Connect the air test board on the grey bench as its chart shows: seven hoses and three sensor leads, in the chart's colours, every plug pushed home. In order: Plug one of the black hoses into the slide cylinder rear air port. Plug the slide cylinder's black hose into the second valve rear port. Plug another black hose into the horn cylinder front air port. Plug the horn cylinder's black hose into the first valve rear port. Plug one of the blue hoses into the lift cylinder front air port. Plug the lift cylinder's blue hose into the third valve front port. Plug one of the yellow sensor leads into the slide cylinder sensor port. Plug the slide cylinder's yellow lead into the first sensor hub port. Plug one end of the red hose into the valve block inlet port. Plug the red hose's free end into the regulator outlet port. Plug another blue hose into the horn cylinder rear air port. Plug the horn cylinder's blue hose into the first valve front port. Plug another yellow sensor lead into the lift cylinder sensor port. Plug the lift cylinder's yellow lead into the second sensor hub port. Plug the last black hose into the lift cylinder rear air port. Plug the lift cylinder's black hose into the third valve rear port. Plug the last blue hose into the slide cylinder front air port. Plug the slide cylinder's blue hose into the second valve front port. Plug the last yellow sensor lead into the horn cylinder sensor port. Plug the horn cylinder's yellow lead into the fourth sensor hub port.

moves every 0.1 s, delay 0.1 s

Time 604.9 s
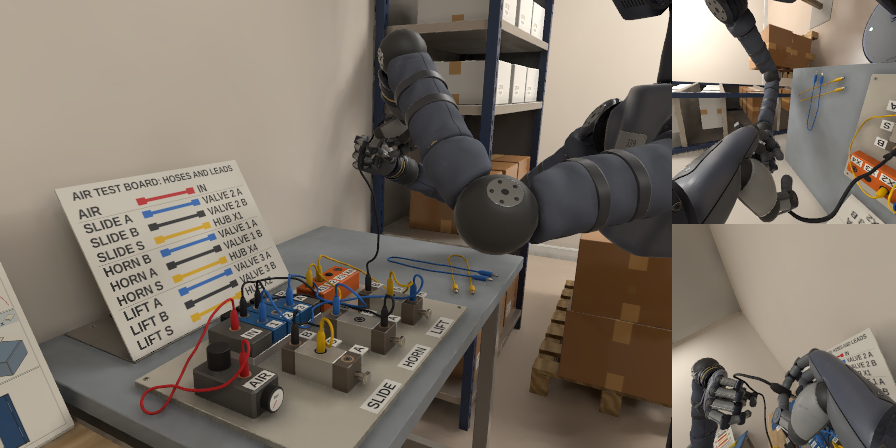C515 R521528508500494400410456502000t517535606i519555606m507545562r490543556l478542551e615574568 L522528482450575544423484439012t517472607i517434608m506457574r490460566l479461559e547534391

L497494506500517507500
L497495506500516507500
L497495505500516508500
L497494505500516508500
L497494506500516507500
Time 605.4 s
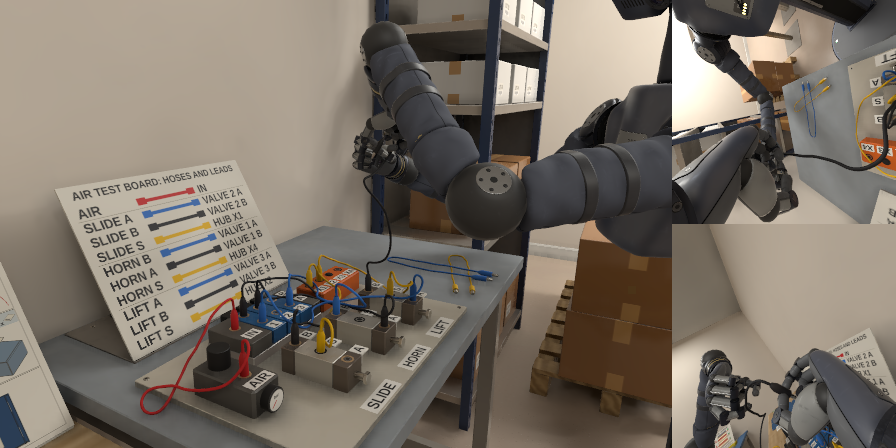C515 R521528508500494400410456502000t518535606i519555606m507545562r490543556l478542551e615574568 L521525486457568559410472466012t517472607i517434608m506457574r490460566l479461559e546531397

L497494506500517507500
L497494507500517507500
L497494511500516507500e498485514
L497495516500514507500e498481515
L499496524500509505500e498477516
